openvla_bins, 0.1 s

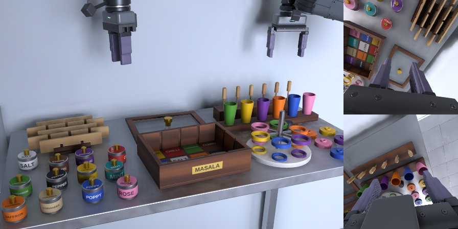R 375 -203 1210, 0 93 37, 100 -3 8, 94. L -135 -150 979, 2 94 35, -57 -28 78, 41. Base. Camera 479, 0 -93 -37

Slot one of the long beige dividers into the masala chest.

128 128 128 128 128 128 255 121 131 122 129 135 131 110 128 128 128
